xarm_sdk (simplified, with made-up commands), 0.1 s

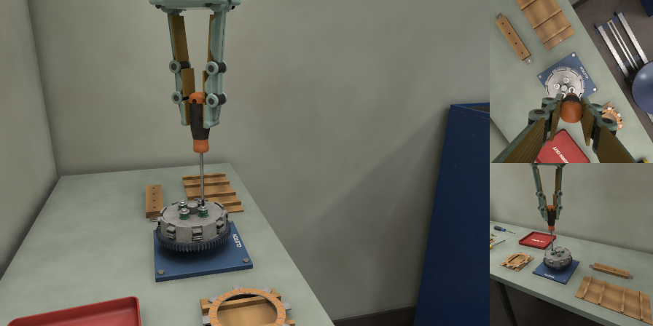R 775 -16 270, 1 0 -100, -100 1 -1, 31. Base. Camera 429 524 395, 42 -85 -32, -90 -44 0
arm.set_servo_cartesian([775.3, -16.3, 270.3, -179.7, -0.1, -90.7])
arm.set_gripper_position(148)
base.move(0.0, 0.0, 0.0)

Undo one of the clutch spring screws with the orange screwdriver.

arm.set_servo_cartesian([776.0, -15.4, 268.3, -179.7, -0.1, -70.1])
arm.set_gripper_position(103)
